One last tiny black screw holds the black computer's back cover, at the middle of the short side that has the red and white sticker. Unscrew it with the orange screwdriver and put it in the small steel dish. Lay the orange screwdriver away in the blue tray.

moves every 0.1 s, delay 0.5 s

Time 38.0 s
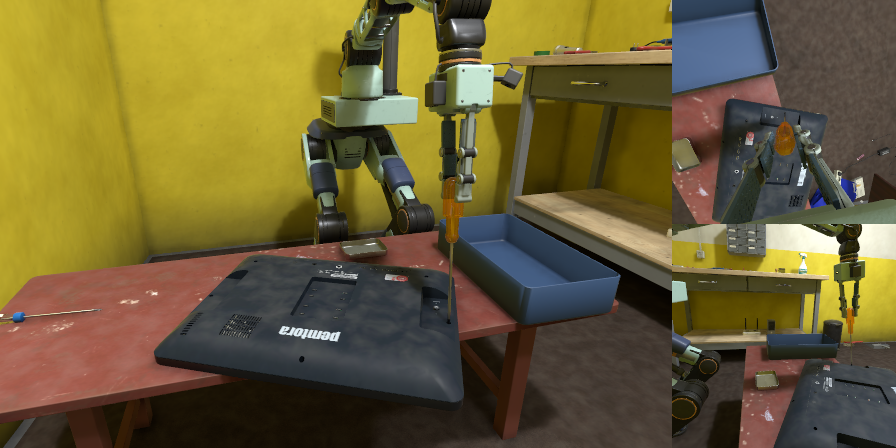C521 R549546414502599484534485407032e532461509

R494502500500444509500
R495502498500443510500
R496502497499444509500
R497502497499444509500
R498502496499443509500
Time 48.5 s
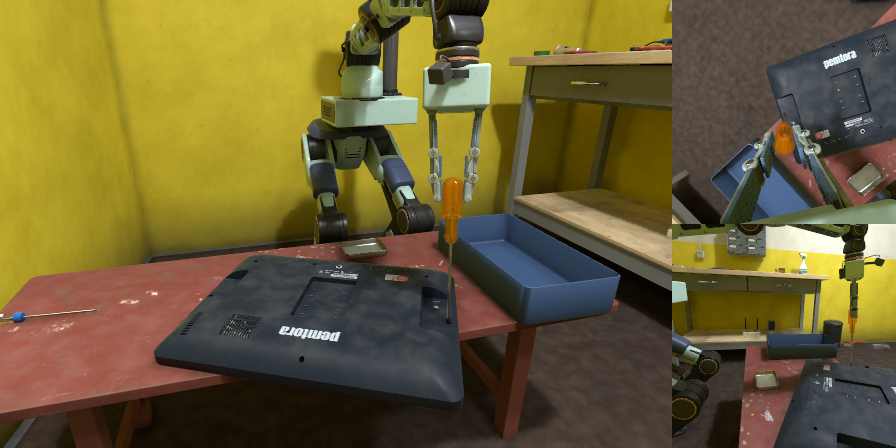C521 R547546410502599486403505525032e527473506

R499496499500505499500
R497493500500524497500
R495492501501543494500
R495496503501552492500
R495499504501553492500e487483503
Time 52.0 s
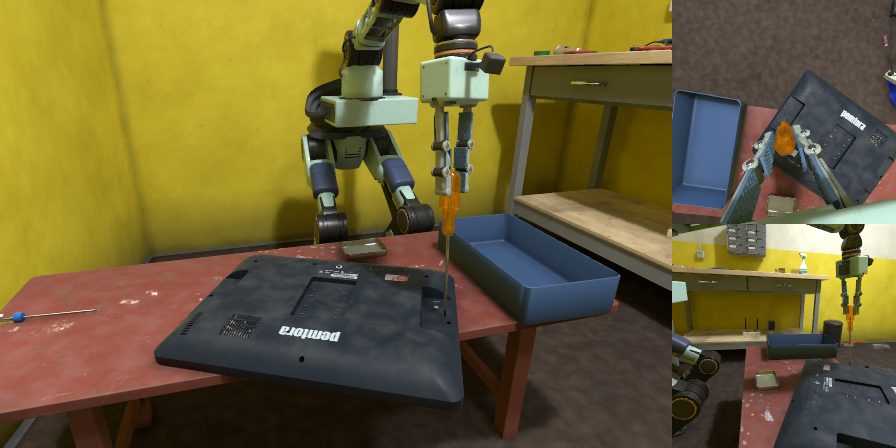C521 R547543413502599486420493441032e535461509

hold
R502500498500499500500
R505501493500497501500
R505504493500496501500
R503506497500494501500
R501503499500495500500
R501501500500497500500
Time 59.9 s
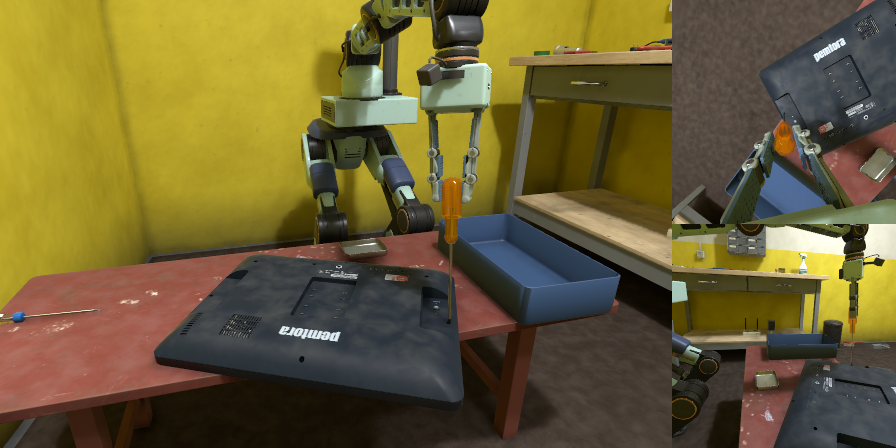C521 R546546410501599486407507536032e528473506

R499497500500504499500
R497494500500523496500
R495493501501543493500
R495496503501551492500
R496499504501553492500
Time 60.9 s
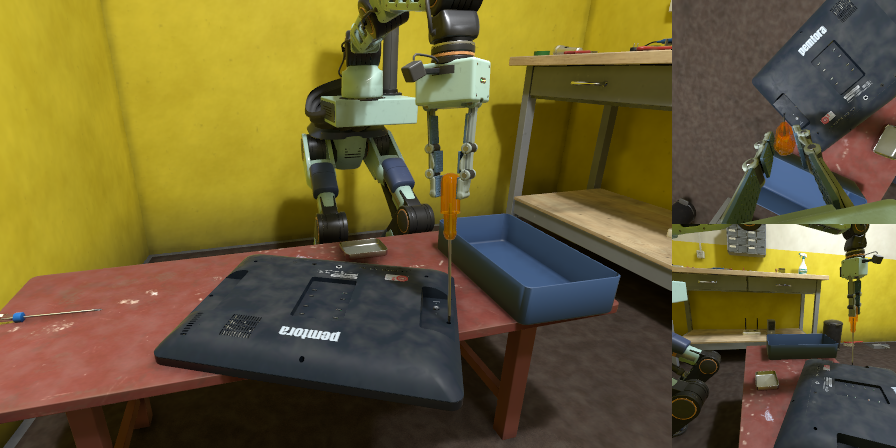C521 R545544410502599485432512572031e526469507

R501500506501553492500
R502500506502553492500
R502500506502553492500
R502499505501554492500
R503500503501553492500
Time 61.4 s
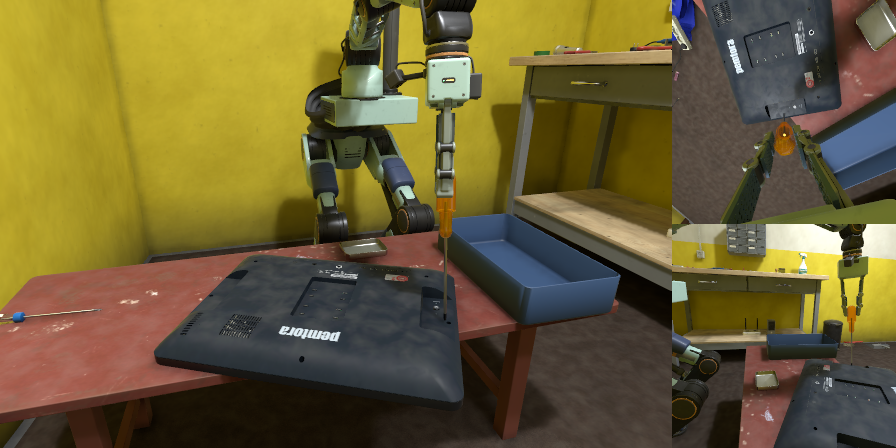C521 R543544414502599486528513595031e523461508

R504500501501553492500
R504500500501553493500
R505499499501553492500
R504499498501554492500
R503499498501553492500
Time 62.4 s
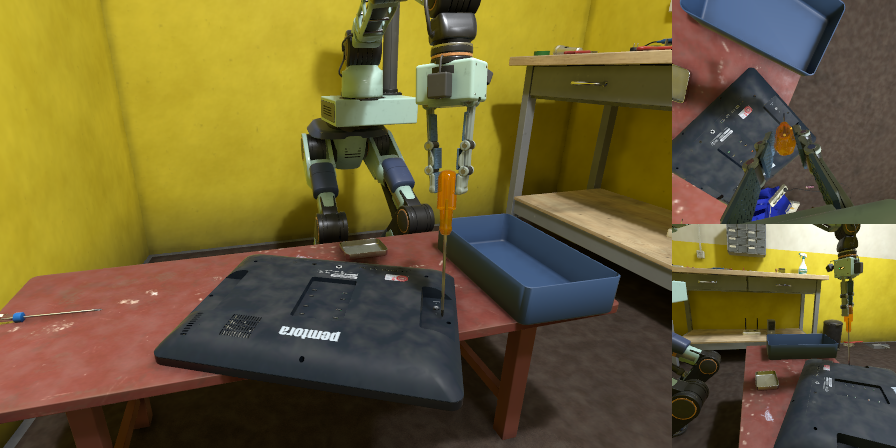C521 R546544416502599486571488430031e531455511

R498500496501552493500
R498500497501550493500
R499499498500531495500
R499499499500510499500
R500500500500502500500
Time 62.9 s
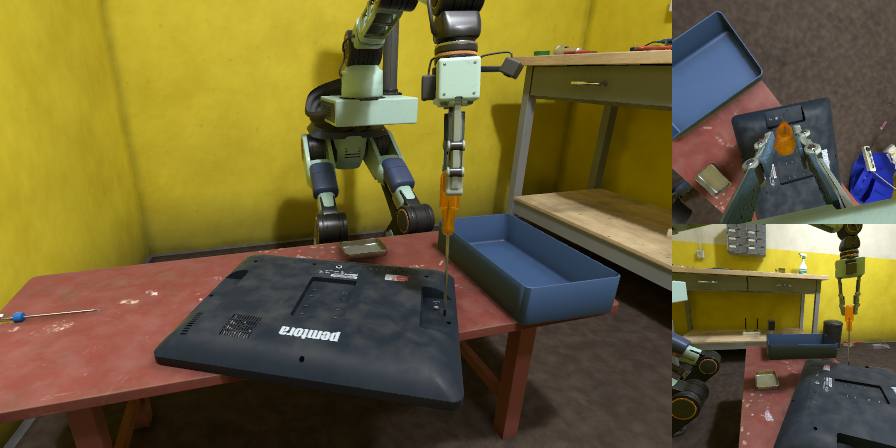C521 R547544414502599486474487404031e535459510

hold
hold
hold
hold
hold
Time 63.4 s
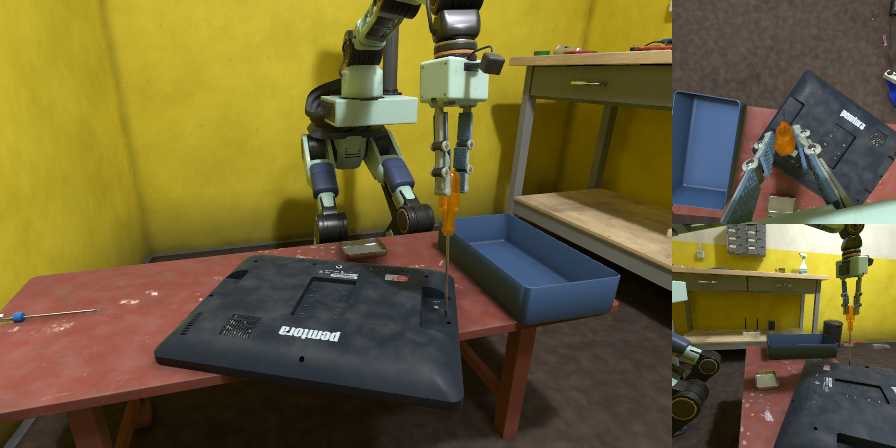C521 R546543413502599486419493442031e537462509

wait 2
R502500494500498500500
R504502490500496501500
R503505493500495501500
R502504498499494501500
R500502500
R501501500500499500500
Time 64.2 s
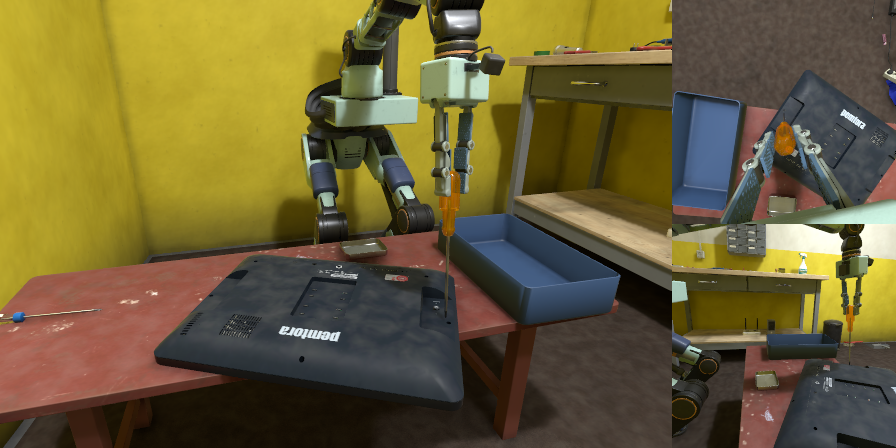C521 R547543412502599485419493441031e537462510

R500500500
hold
hold
hold
R500501500
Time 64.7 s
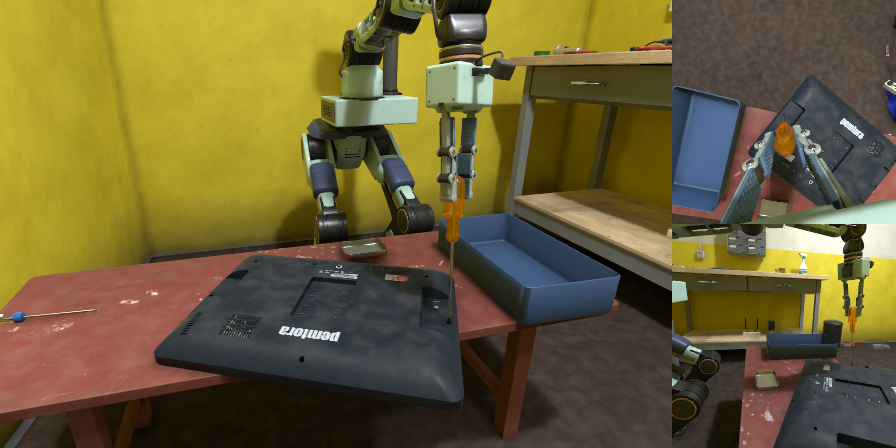C521 R548545410502599485424492435031e536470508

R500502500
R500502500
hold
hold
hold
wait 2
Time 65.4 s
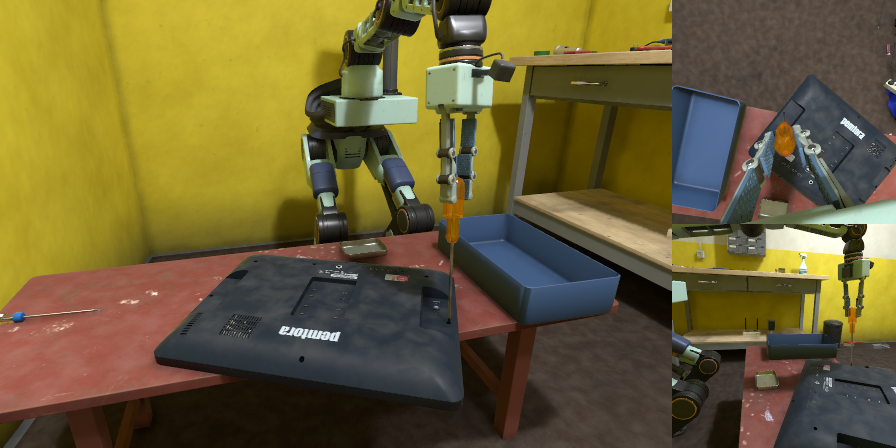C521 R548546410502599486424492435031e536471507

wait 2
R500503500500499500500
R500504501500498500500
R500505501500497500500
R500506500500495501500
R501507500500489502500
R501507501500483503500
R501507501500477503500
R501506502500469505500
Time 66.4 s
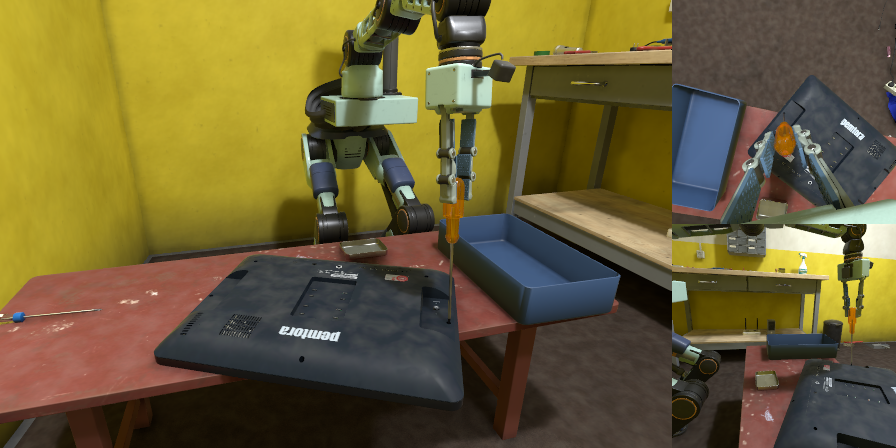C521 R548546410502599485426492434031e536470507

R501505503500458506500
R501504504499448508500
R500503505499443509500
R499503505500443509500
R498503505500442509500
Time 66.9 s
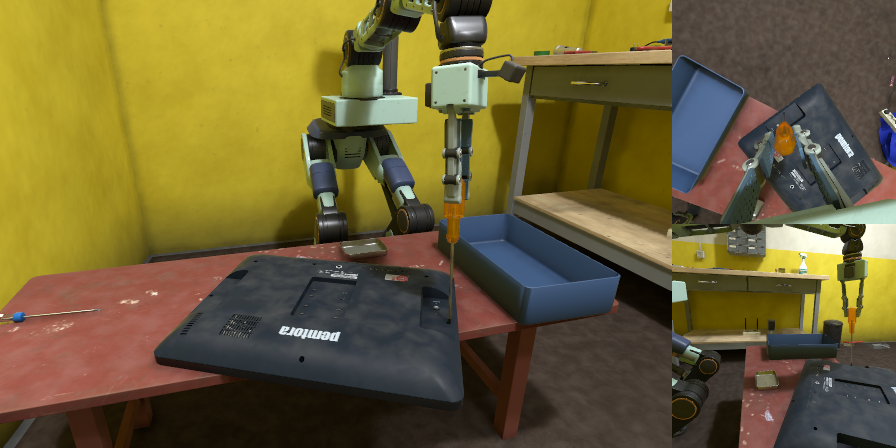C521 R548546411502599485450488414032e536469508

R497503505500442509500e490494500
R496503505500442509500e489496499
R495503504500443509500e490498499
R495503503500443509500
R495503502500442510500
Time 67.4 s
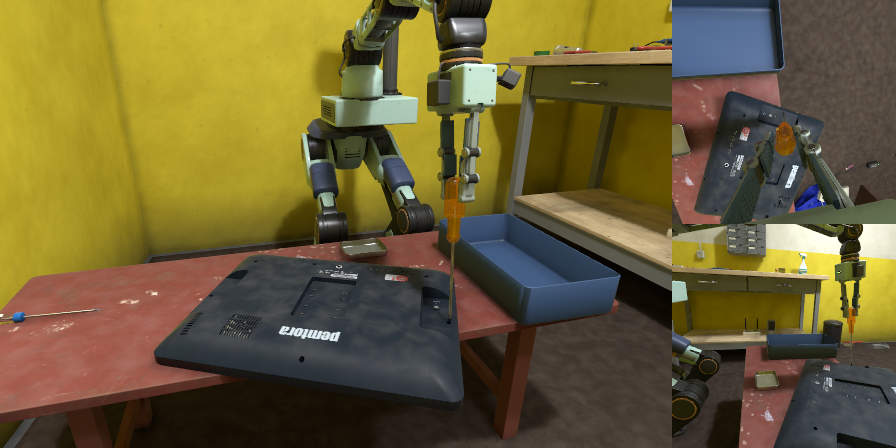C521 R549546412502599485546485413032e535463509

R495503500500443510500
R495502500499442510500
R495502499499442509500
R496502497499442509500
R497502496499443509500
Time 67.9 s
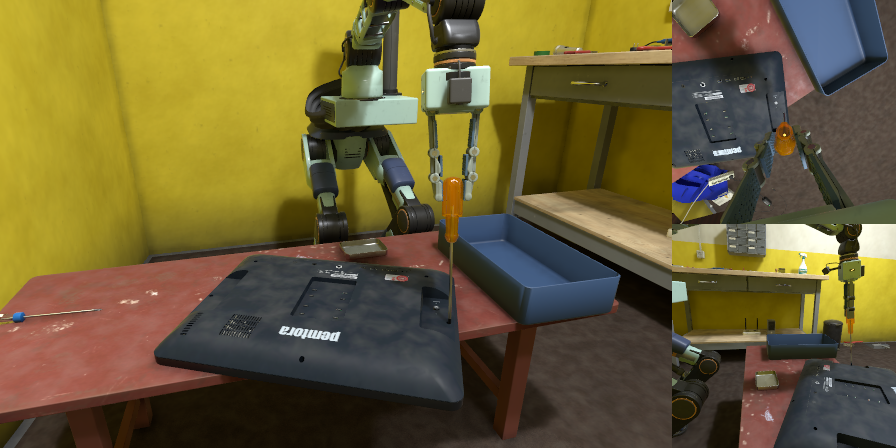C521 R547546414503599485600497502032e530459509

R498502496499443509500
R499502497499443509500
R500502497499444509500
R500502496500442509500
R501502496500444509500
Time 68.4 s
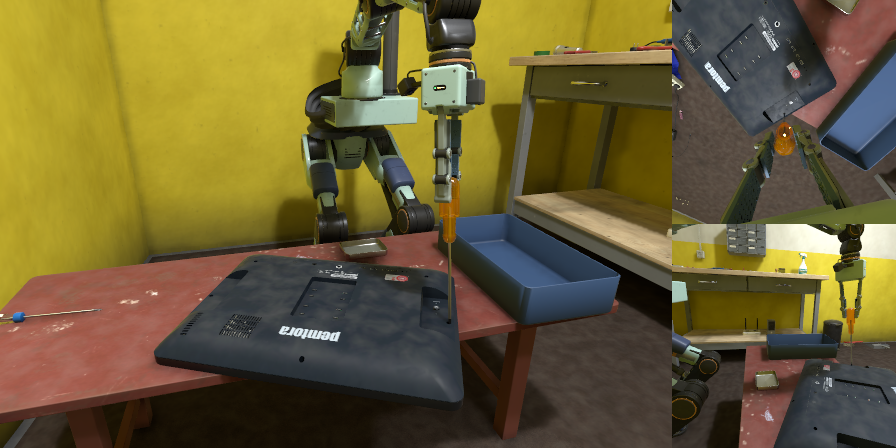C521 R545546413502599485543512590032e526461508

R502502498499444509500
R503502499499448508500
R501503499500467505500
R500503500501488502500
hold
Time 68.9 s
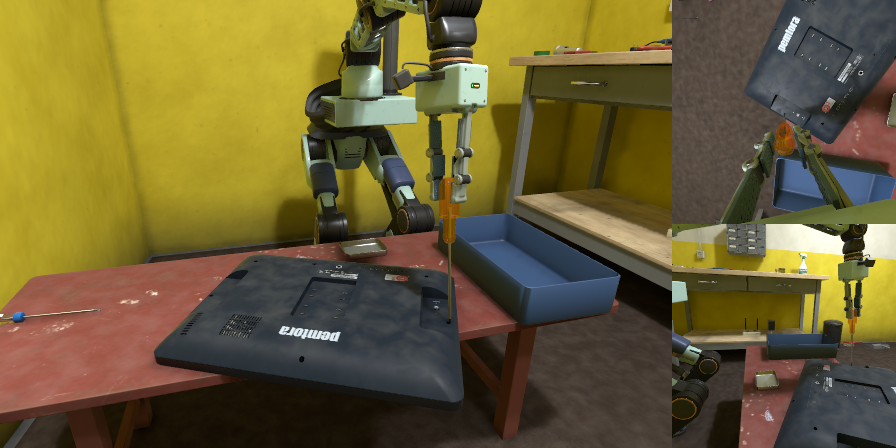C521 R545546411502599485438513577032e526467507

hold
R499500501
R499496500501504500500
R497494501501523498500
R498493502501544494500
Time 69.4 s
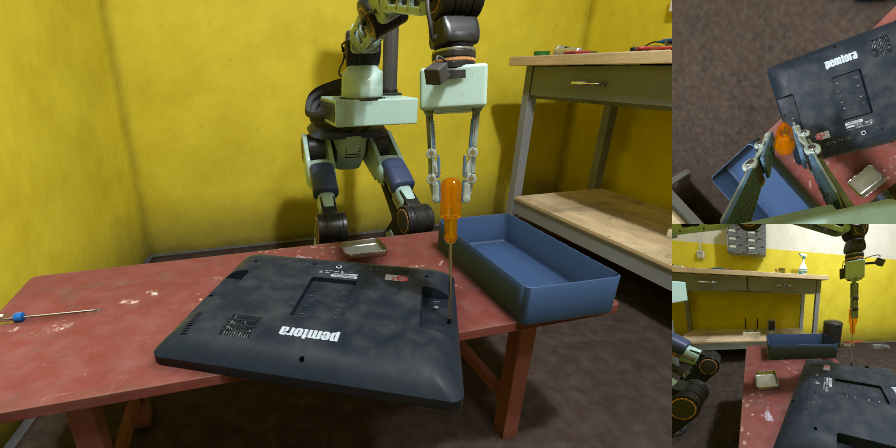C521 R546546410503599485404507527032e527471506

R497495503501552492500
R496499505501553492500
R497500506501554492500
R498499507501554492500
R498500506502554492500
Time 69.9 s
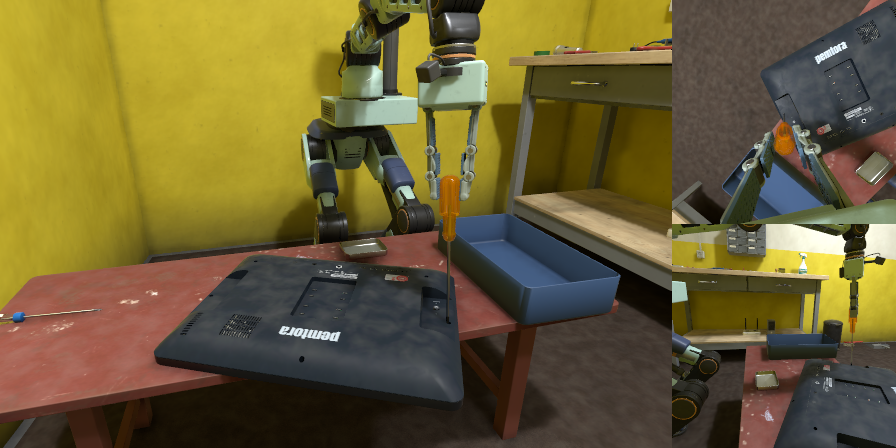C521 R545544410502599486413509549031e527471506

R499500506502553492500e499491503
R501500506501553492500e498489502
R502499505501554492500e501489505
R502500505501553492500
R502500504501553492500
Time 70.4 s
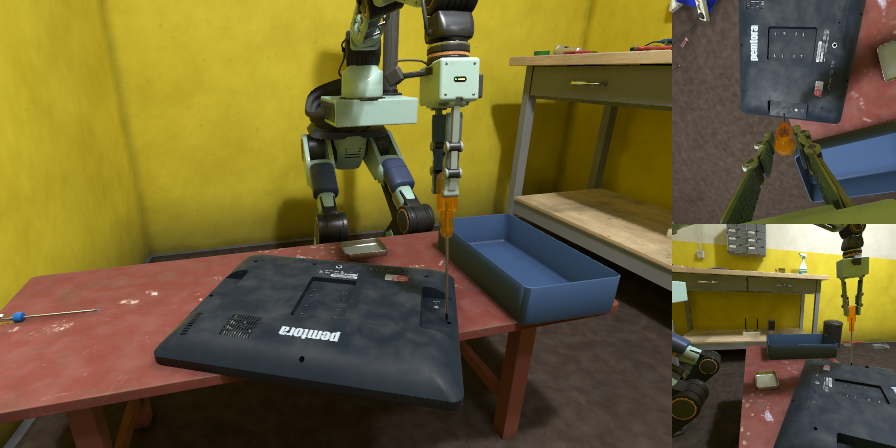C521 R544544413502599485498515599031e525462508

R503500503501554492500
R503500502501554492500
R504499501501553492500
R503499499501553492500
R503500498501553492500
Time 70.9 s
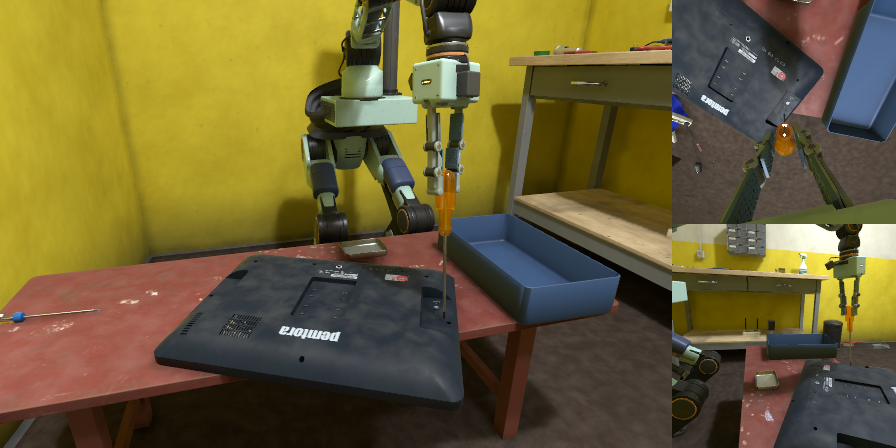C521 R544544416502599486584506553031e526456510

R503500497501554492500
R503499497501554492500
R502499496501554492500
R501499496501554492500
R500499496500553492500
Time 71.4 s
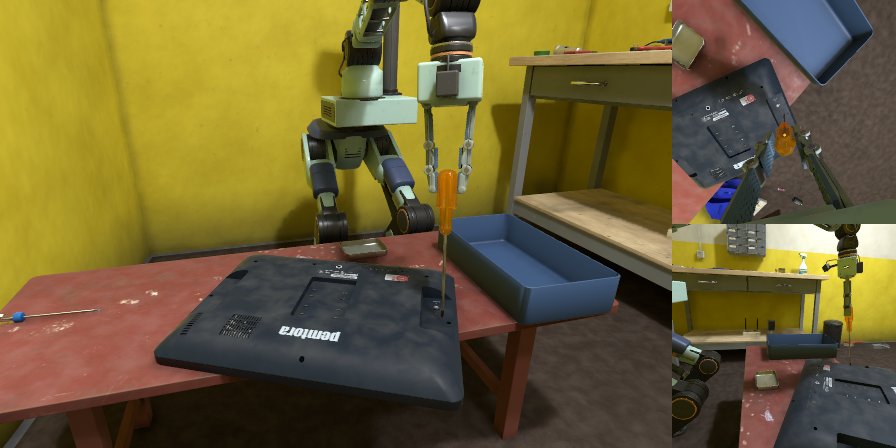C521 R546544416502599486589492455031e530455511

R499499496500553492500
R499499496501554492500
R498500497501553492500
R497499497501549493500
R498499498500531496500
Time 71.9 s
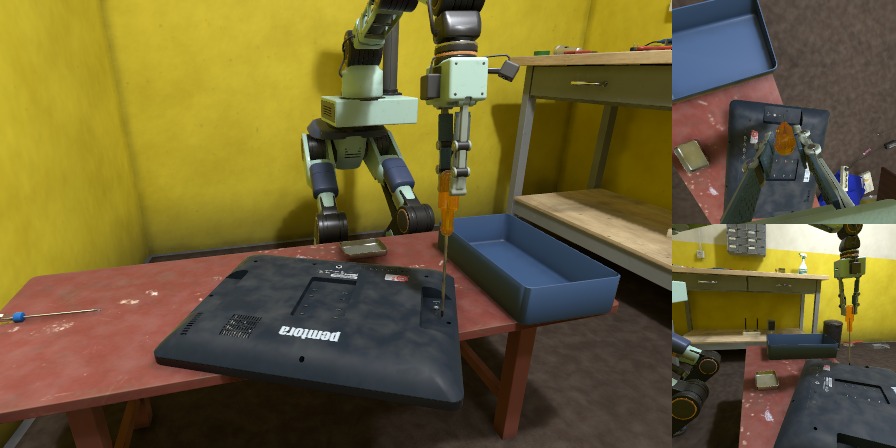C521 R547544414502599486506486401031e535459510

R499501499500510499500
R500500500
hold
hold
hold
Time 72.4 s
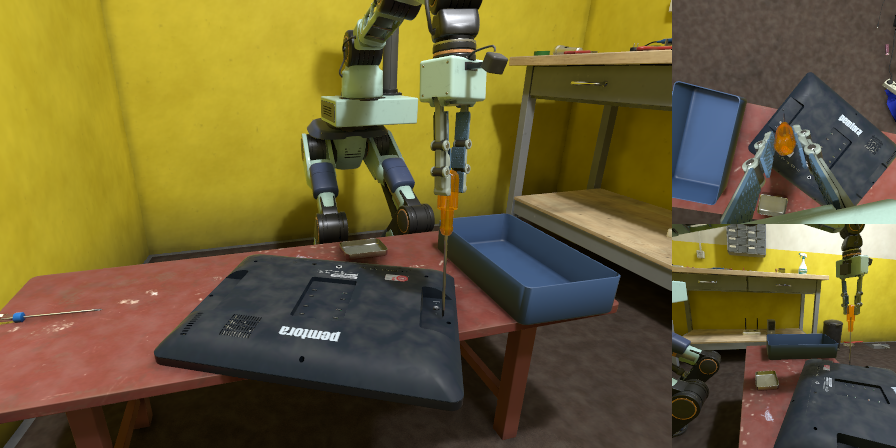C521 R546543412502599486421493439031e537462510

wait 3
R505500495500499500500
R508502490500497500500
R506505493500495501500
R502504498500494501500
R501501499499496500500
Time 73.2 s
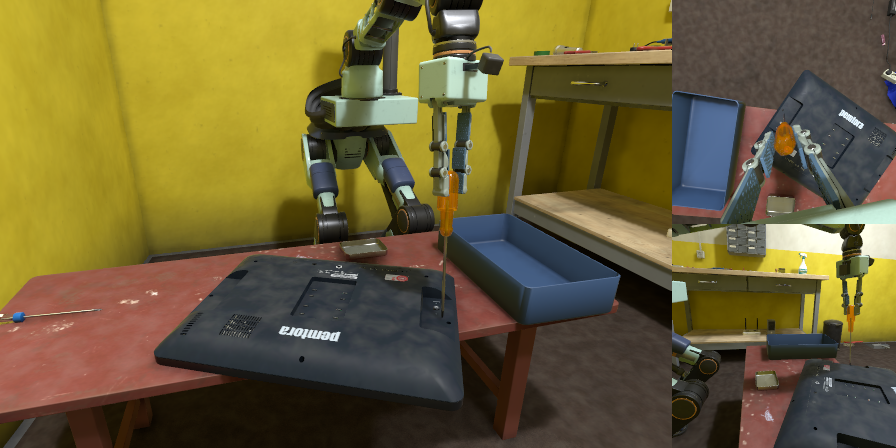C521 R546544412502599485419493441031e537462509

hold
hold
hold
R499500501
R499501501
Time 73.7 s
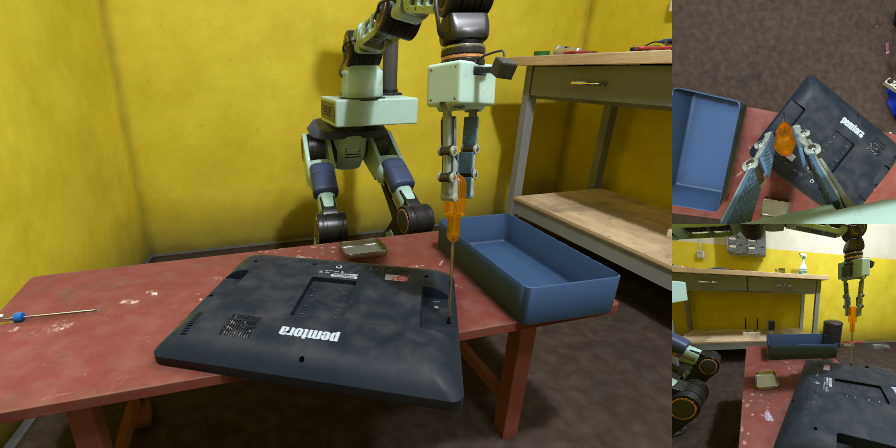C521 R548545410502599486424492436031e536473507

R500501501
R500502500
R500501500
hold
hold
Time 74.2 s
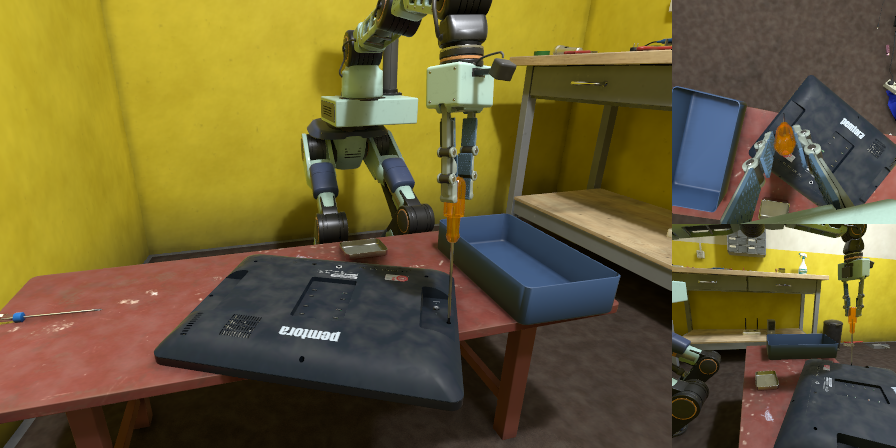C521 R548545410502599485424492435031e536471507

hold
hold
hold
hold
hold
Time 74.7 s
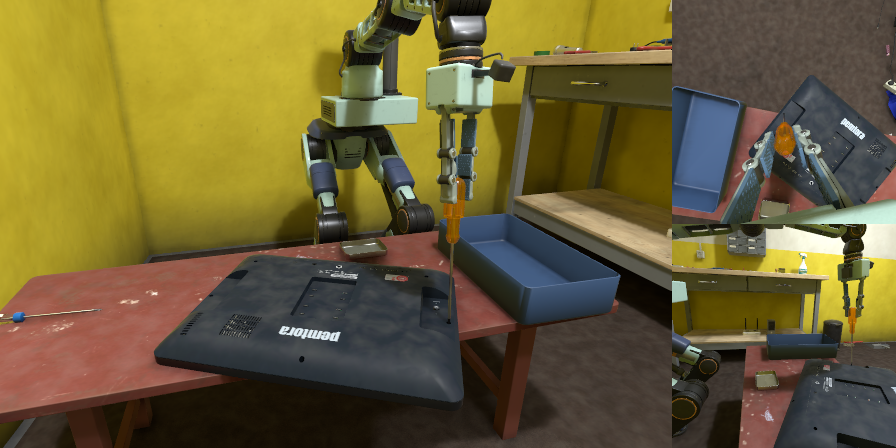C521 R548546410502599485424492435031e536470508

hold
R500501501501499500500
R500502501501494501500
R501502503500475504500
R502503504499456507500
R502503505499446508500
R501503505500444508500
R500503505500442509500
R500503506500447508500
R499503504500467505500
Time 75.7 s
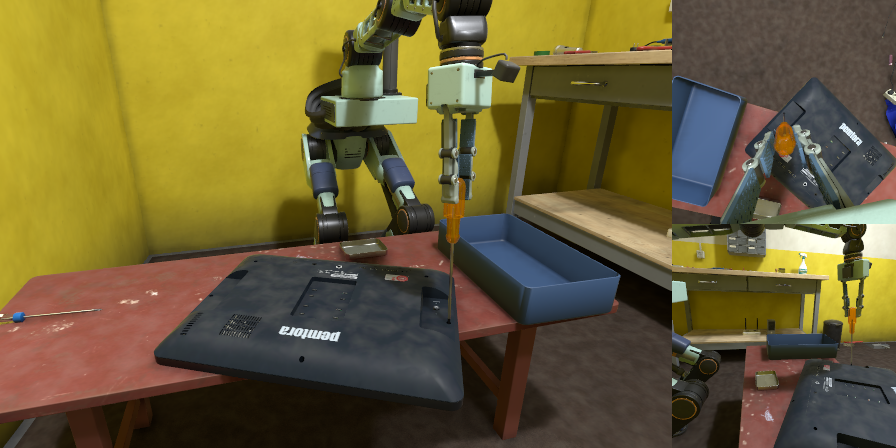C521 R548546410502599485436490423032e537470508

R499503502501488502500
hold
R500503501501500500500
hold
hold
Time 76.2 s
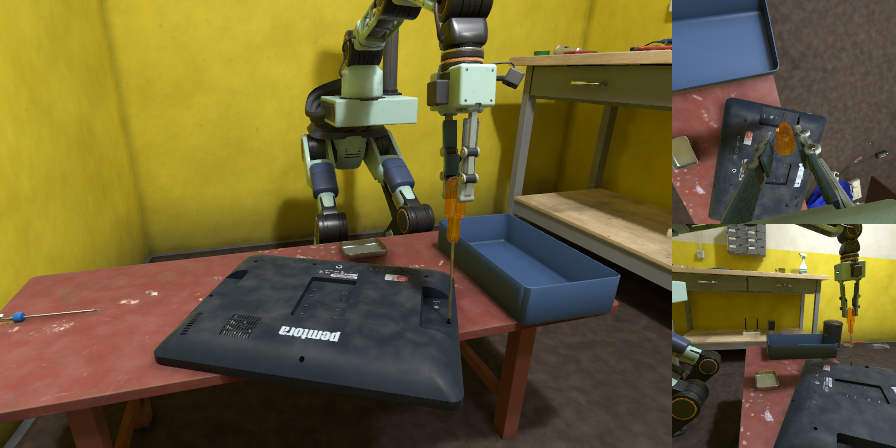C521 R549546413502599485534485407031e536462509

R498503503501476504500
R497503504500452507500
R495503504500445508500
R495503503500444509500
R495503503500443509500
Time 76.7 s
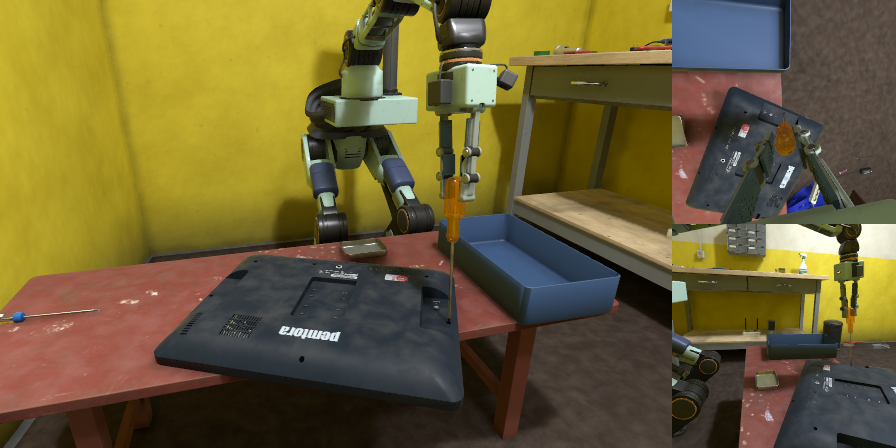C521 R549546413502599484545485412031e536461510

R495503502500447509500
R496503500500468505500
hold
R499503500501498501500
hold
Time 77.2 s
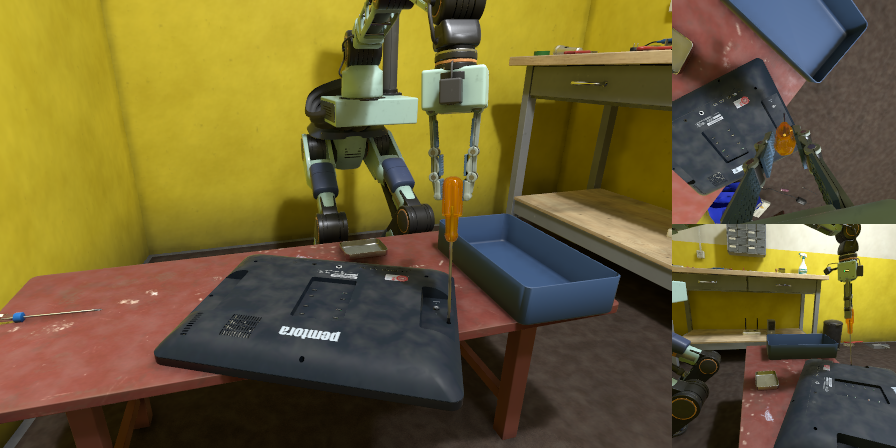C521 R548546415503599484595493470031e533458510

hold
R497503499500477504500
R495502498499453508500
R494502497499444509500
R495502497499444509500
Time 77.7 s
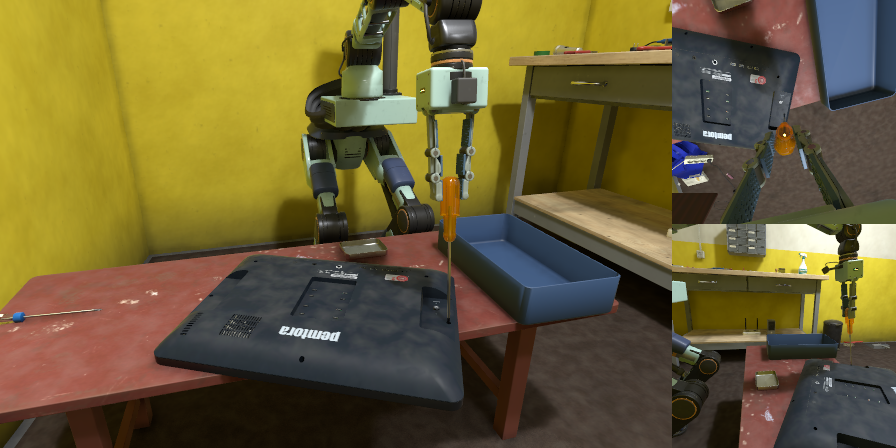C521 R546546415503599485598501522032e530458510

R496502496499443509500
R497502495499447508500
R499502497500467505500
R499503499500488502500
hold
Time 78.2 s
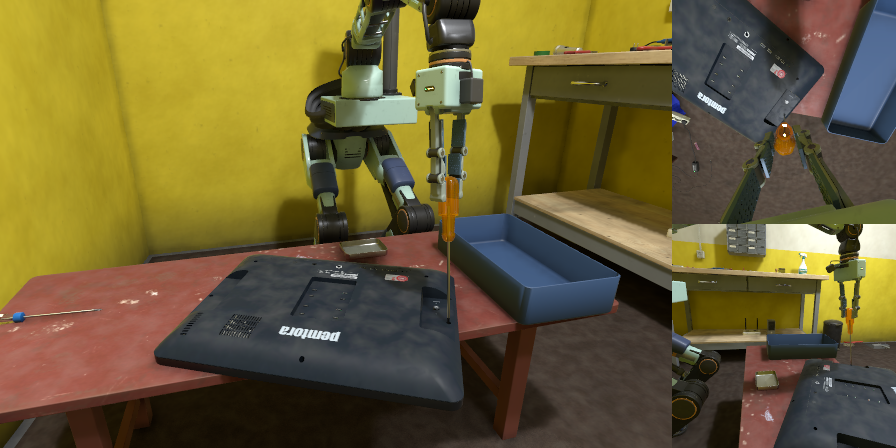C521 R545546415502599485570509570031e528459509

hold
R500502498500477504500
R501502496500452507500
R501502495500443509500
R502502496499443509500
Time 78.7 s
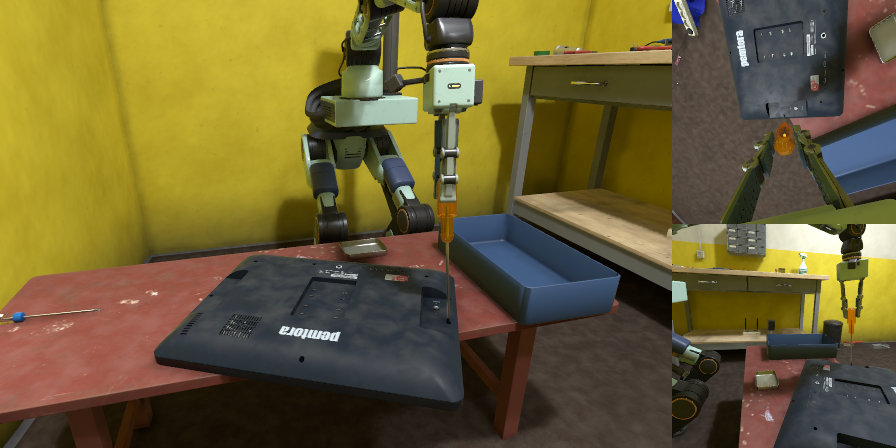C521 R544546413502599485504515599031e526462508

R503502497499444509500
R503502497499447508500
R502503499500468505500
R500503500501488502500
hold
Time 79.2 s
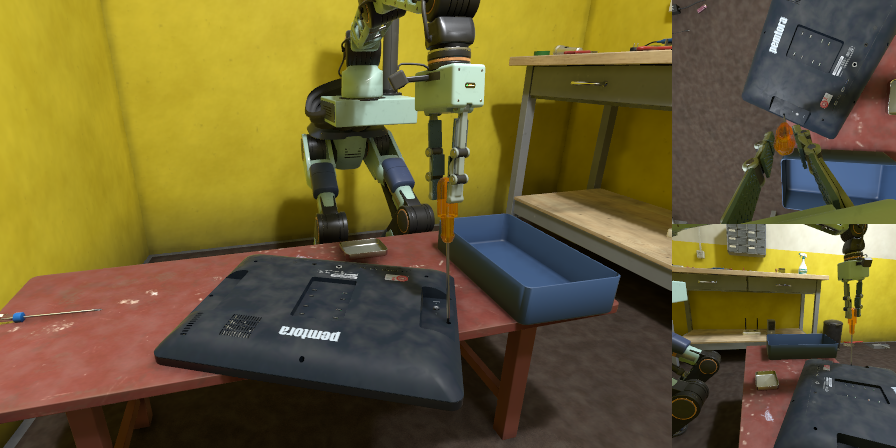C521 R544546411502599485448514584032e526467507

hold
R500500500
R499497500500504500500
R497494501500523497500
R495492502501544493500
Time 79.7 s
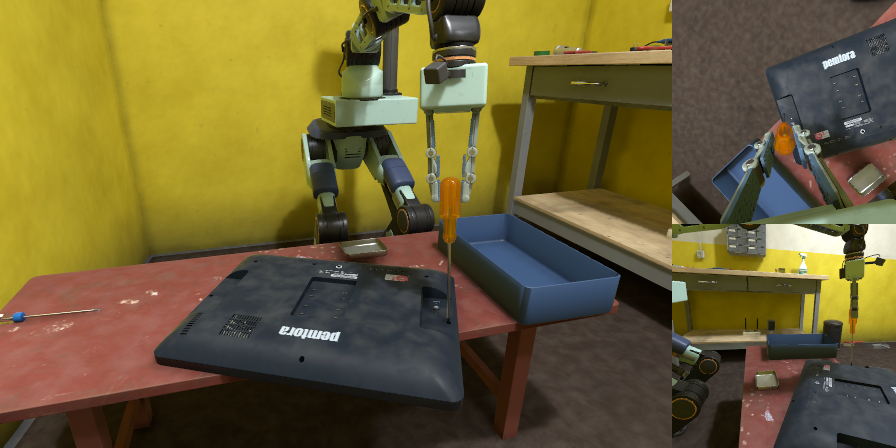C521 R546546410502599485404506528032e528471506

R496496504501553492500
R496499505501552492500e491485502
R497499506501552492500
R498500507502554492500
R499500507502554492500
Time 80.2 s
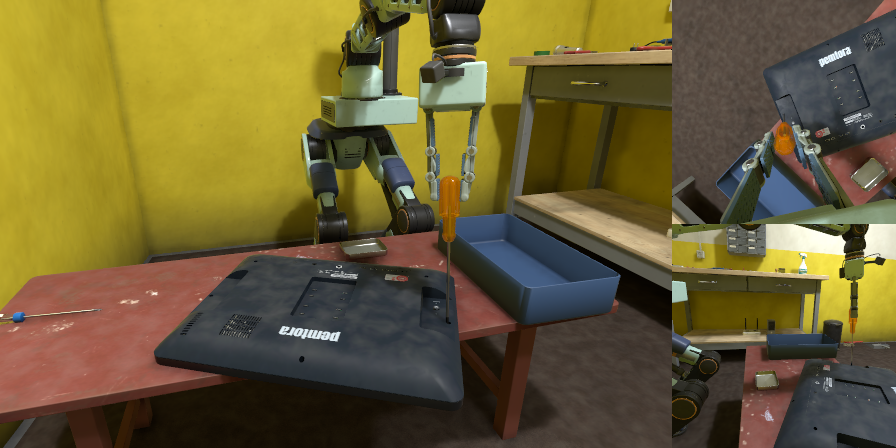C521 R545545410502599485409508542031e527469507

R500501507501554492500
R501500506501553492500
R502500506502553492500
R502500506502553492500
R503500505501553492500
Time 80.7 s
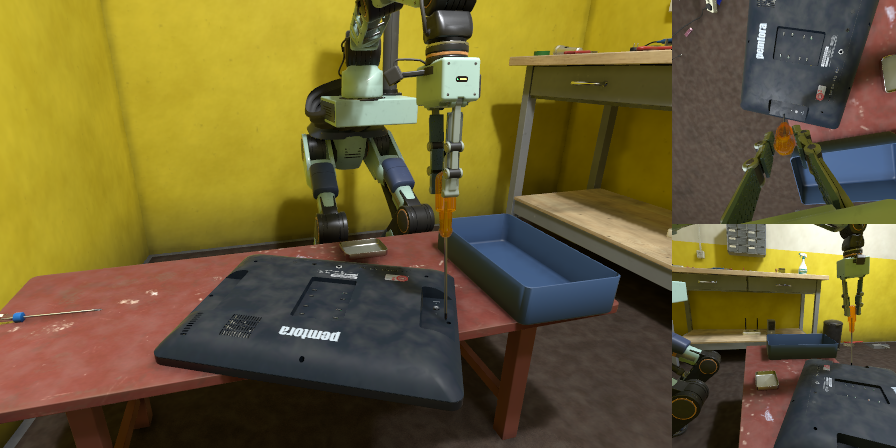C521 R543544413502599486489515598031e524462508

R503499503501554492500
R504499503501553492500
R504499501501553493500
R505499499501554492500
R504500497501553492500
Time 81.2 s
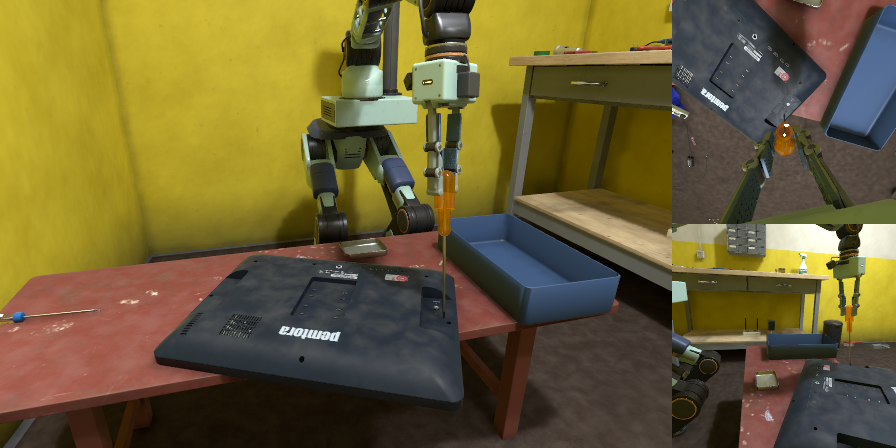C521 R544544416502599486579507560031e527456510

R503499497501553492500
R503499497501554492500
R503499495501554492500
R501499495501554492500
R500500495501553492500
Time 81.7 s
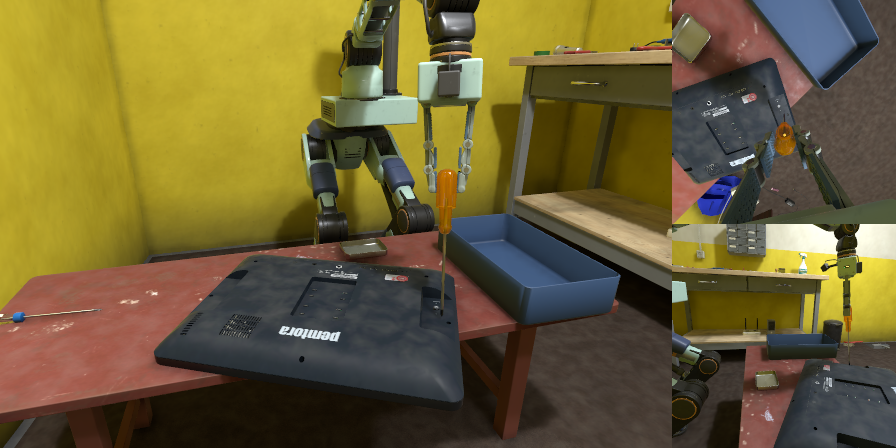C521 R546544417502599486592493462031e532454512

R499499495500554492500
R498499495501554492500
R498499496501554492500
R497501497501549493500
R498499498500530496500
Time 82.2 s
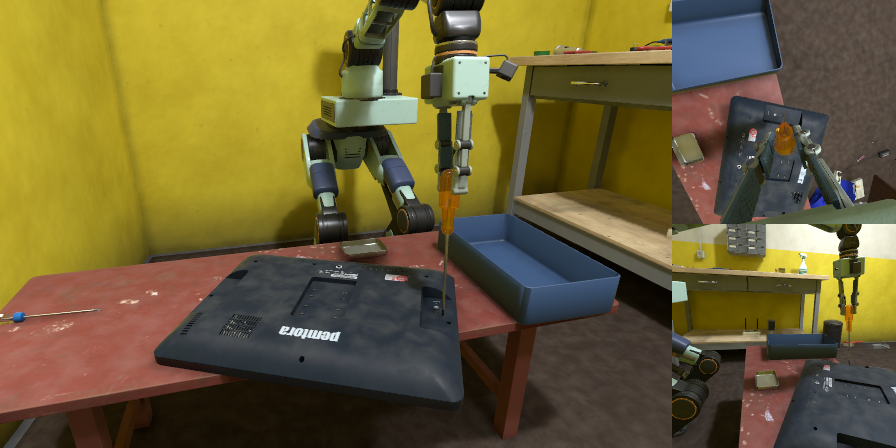C521 R547544415502599486515486402031e536458511

R499500499500511499500
hold
hold
R500499500500500500500
hold
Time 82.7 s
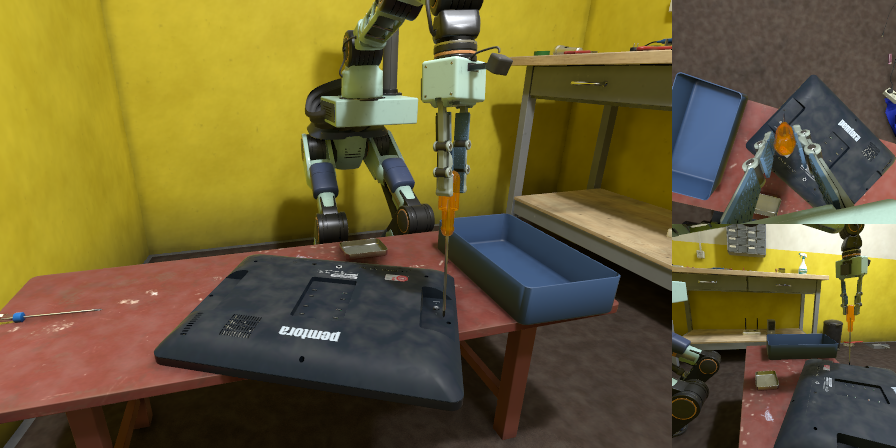C521 R546543413502599485424492435031e538462510

hold
hold
hold
R503501495500498500500
R506502492500496500500
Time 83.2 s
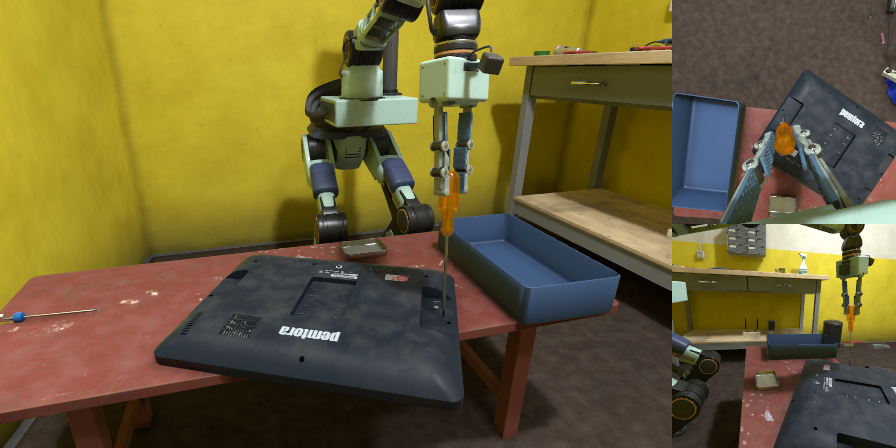C521 R546543412502599485418493443031e538463510

R505505495500495501500
R503504498499494501500
hold
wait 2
R501501500
R501502500
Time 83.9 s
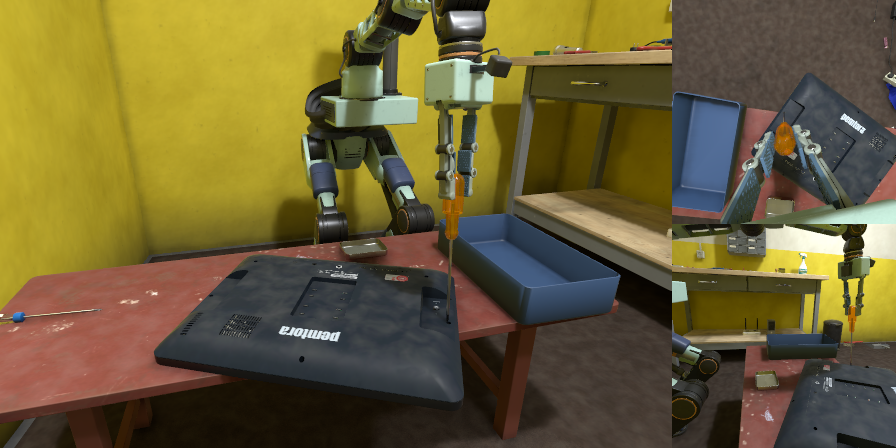C521 R548545410502599486421493439031e537470508

R501502500
R500502500
hold
hold
hold
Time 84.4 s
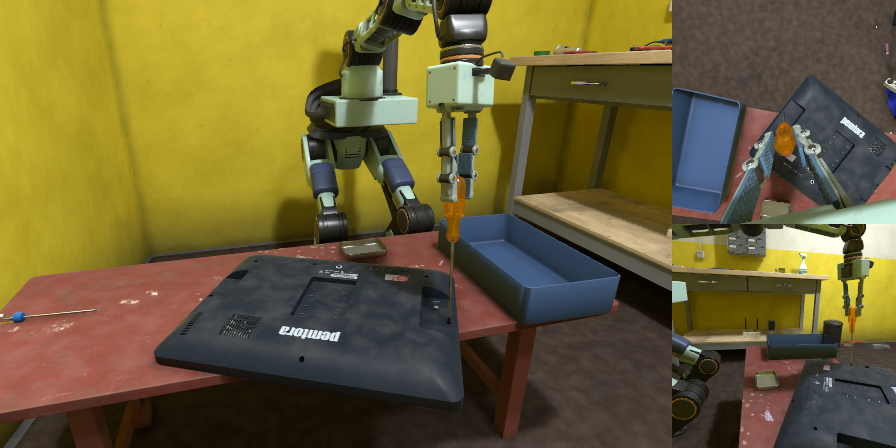C521 R548545410502599485423492436031e537470508

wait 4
R499502501500497500500
R499503501500491501500
R501503503500472504500
R502503504499453507500
R502503505499445509500
R501503505499443509500
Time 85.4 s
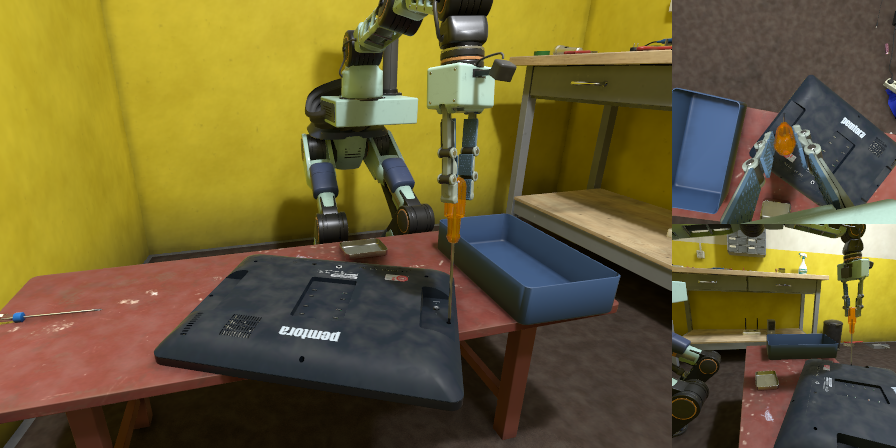C521 R548546410502599485423492436031e537470508

R499503506499444509500
R498503506500444509500
R498503505500444509500
R496503505500445509500
R495503505500444509500
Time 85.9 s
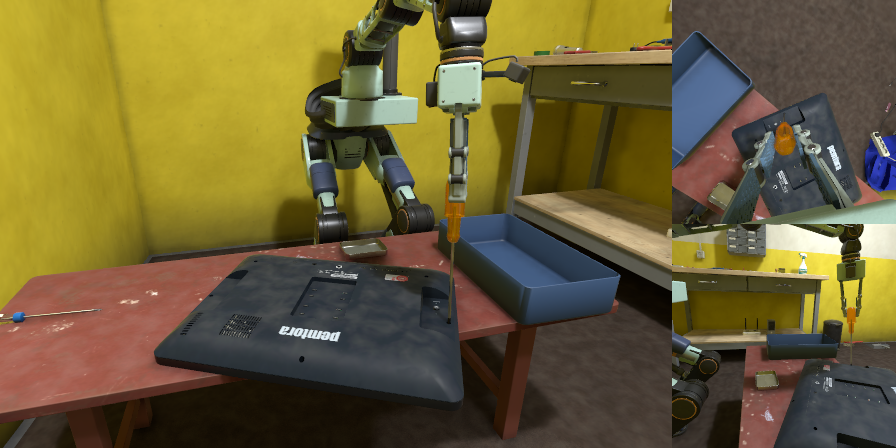C521 R549546412502599484476485404031e538465509

R494503503500444509500
R494503502500444509500
R493503501500444509500
R494503500499444510500
R494503499499444510500
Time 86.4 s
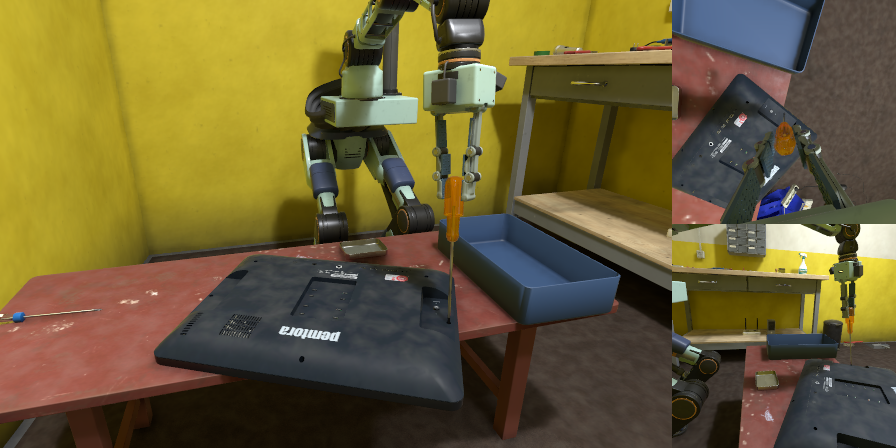C521 R549546414502599484575488435031e536458511

R494502497499444509500
R494502496499444509500
R496502495499443510500
R498502495499444510500
R499502494499443509500
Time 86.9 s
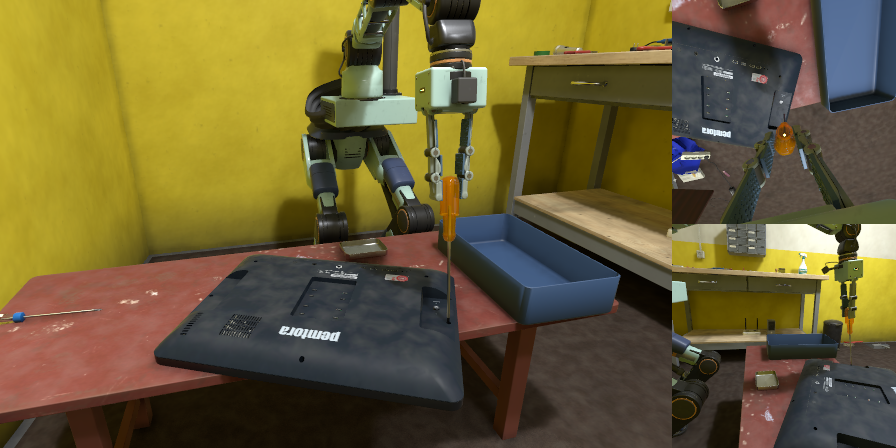C521 R546546415503599485593503536031e530457510

R499502495499444509500
R501502495499444508500
R502502496499444509500
R503502496499444509500
R503502497499448508500
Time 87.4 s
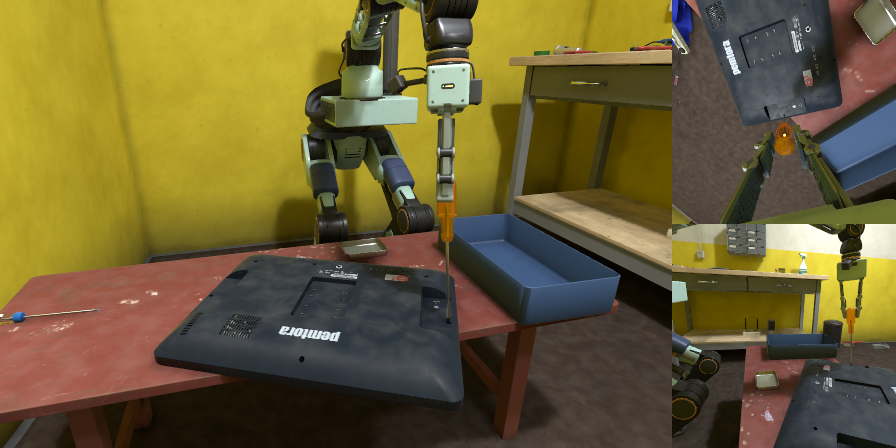C521 R544546413502599485512515598032e527461509

R502503498500467505500
R501503500500489502500
hold
hold
R498500500
